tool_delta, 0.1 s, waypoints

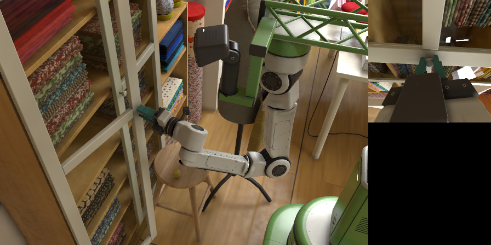R -155 904 962, -82 0 57, -14 -97 -20, 22. Camera 1929, 0 71 71, 100 1 0

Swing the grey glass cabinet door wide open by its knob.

R508501451503501501479
